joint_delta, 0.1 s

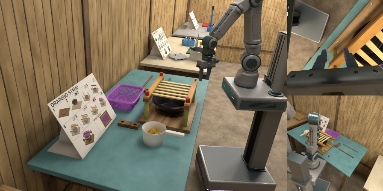R joints 12 6 33 135 -5 40 87, 365 110 229, 0 0 -100, 88 48 0, 44. Torso joints 532. Base. Camera 728 1535 771, 0 -90 -43, -100 -2 4

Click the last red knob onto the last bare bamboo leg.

R558491459507508498396500 B500500500
